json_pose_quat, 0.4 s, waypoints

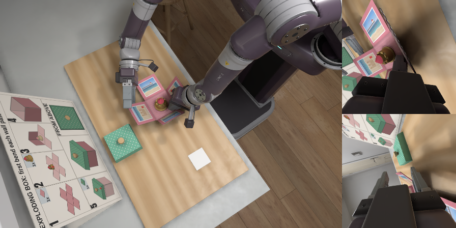R 622 -81 861, 54 77 -34, -19 -28 -94, 63. L 491 -7 821, 31 -36 -88, -58 67 -47, 0. Base. Camera 678 256 1622, -19 -28 -94, -82 57 0
{"right": {"position": [0.622, -0.081, 0.861], "rotation": [0.548, -0.782, 0.242, -0.173], "gripper": 0.063}, "left": {"position": [0.491, -0.007, 0.821], "rotation": [0.085, -0.338, 0.909, -0.228], "gripper": 0.000}, "base": [0.000, 0.000, 0.000]}

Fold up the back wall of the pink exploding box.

{"right": {"position": [0.577, -0.076, 0.904], "rotation": [0.549, -0.782, 0.241, -0.171], "gripper": 0.062}, "left": {"position": [0.490, -0.006, 0.813], "rotation": [0.082, -0.338, 0.910, -0.224]}}
